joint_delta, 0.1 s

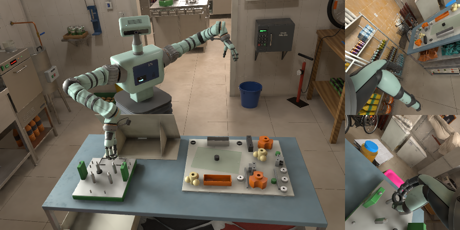R joints 86 86 -91 92 -137 78 -120, 537 -488 176, 0 0 -100, 67 -75 0, 26, tips 12 19 105, 20 57 106, 5 57 105. L joints -30 92 61 111 123 -95 46, 359 471 330, 0 0 -100, -100 0 0, 81, tips 13 10 103, 18 -89 104, 3 -89 105. Torso joints 301. Base. Camera 1557 -816 1003, -71 47 -53, 60 80 -9

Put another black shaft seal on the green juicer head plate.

R462542500494516451502485t500504499i500498499m500499499 L500501500500500500500500 B500500500
